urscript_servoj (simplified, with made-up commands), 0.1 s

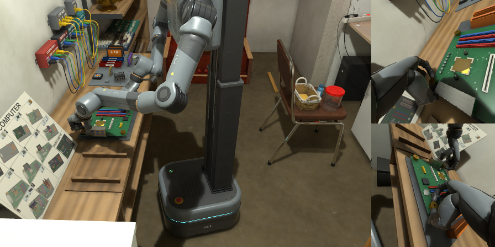R joints 7 44 -73 117 -15 -53 61, 343 -37 29, 1 -1 -100, 88 48 1, 5, tips 15 31 107, 25 62 108, 6 44 69, -13 41 62. L joints 25 38 -50 90 50 -42 -9, 557 106 30, 0 0 -100, -63 78 0, 5, tips 17 -32 107, 25 -63 109, 6 -44 70, -13 -41 62. Torso joints 763. Base. Camera 366 1248 872, -18 -78 -60, -97 23 0
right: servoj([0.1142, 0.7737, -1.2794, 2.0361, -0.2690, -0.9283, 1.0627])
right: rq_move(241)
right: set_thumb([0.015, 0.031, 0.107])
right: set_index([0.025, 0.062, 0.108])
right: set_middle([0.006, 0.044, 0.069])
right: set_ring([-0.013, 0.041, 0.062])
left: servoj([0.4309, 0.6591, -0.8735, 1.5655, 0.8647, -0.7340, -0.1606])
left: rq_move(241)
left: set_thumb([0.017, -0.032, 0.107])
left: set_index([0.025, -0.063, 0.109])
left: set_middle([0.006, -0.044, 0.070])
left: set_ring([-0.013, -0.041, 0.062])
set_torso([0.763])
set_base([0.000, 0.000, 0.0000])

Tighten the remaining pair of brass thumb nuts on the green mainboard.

right: servoj([0.0398, 0.6704, -1.2406, 2.0081, -0.3772, -1.1003, 1.2255])
right: rq_move(255)
right: set_thumb([0.018, 0.040, 0.103])
right: set_index([0.024, 0.056, 0.104])
right: set_middle([0.006, 0.044, 0.067])
right: set_ring([-0.013, 0.041, 0.059])
left: servoj([0.5431, 0.6828, -0.9244, 1.4892, 1.1841, -0.7741, -0.5430])
left: rq_move(255)
left: set_thumb([0.018, -0.039, 0.104])
left: set_index([0.024, -0.055, 0.105])
left: set_middle([0.006, -0.044, 0.068])
left: set_ring([-0.013, -0.041, 0.059])
set_base([0.000, 0.000, 0.0004])
